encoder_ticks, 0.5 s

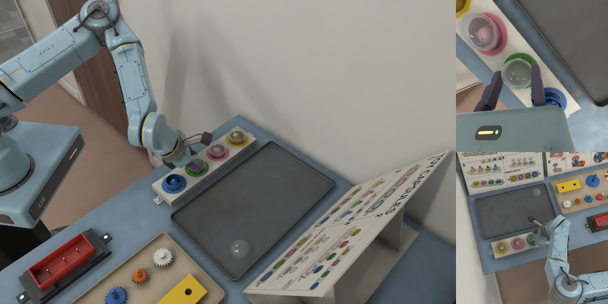R joints -56 71 -71 123 97 78 57, 574 98 50, 50 21 -84, 39 -92 0, 48. Torso joints 513. Base. Camera 755 -503 742, -11 69 -71, 99 15 -1
1413,2854,1237,3446,3150,2938,2696,48,513,0,0,2048

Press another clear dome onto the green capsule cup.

1415,2868,1245,3442,3164,2934,2694,36,513,0,0,2048
